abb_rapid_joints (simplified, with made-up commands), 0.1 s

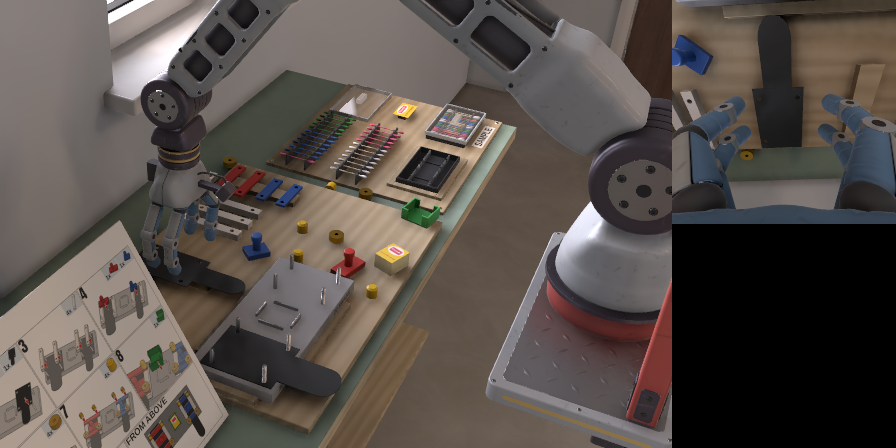R joints -3 53 91 0 37 -86, 873 38 78, 0 0 -100, 2 100 0, 81, tips 18 -49 147, 18 48 147, -18 48 147, -18 -48 147. Torso joints 462. Camera 245 1003 899, 30 -77 -56, -91 -40 6
MoveAbsJ [-3.5,52.7,90.7,0.4,36.8,-85.8], v10, fine, tool0;
g_MoveTo 80.6;
Set_thumb [18.4,-48.5,146.8];
Set_index [18.4,48.0,146.7];
Set_middle [-18.4,47.8,146.7];
Set_ring [-18.4,-48.0,146.7];
Set_torso [462.1];

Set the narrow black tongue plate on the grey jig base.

MoveAbsJ [-3.0,54.4,88.9,0.2,36.5,-86.1], v150, fine, tool0;
g_MoveTo 80.8;
Set_thumb [18.4,-48.6,146.7];
Set_index [18.4,47.8,146.7];
Set_middle [-18.4,48.2,146.7];
Set_ring [-18.4,-47.7,146.7];
